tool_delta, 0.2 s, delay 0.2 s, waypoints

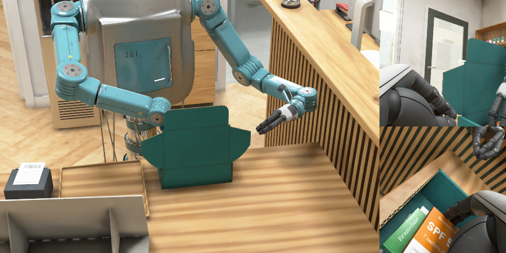R -5 1056 1537, 0 100 1, 99 0 16, 96, tips 15 -12 123, 21 104 125, 4 104 125. L 219 985 1602, -83 49 -26, 2 50 87, 0, tips 15 -41 124, 21 -51 126, 4 -49 125. Base. Camera 1913, -1 52 85, 100 1 0

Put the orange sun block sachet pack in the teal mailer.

R499499505500499500500t500499500i500501500m500501500 L500500500500500501501t501496499i500503499m500500500 B500500500
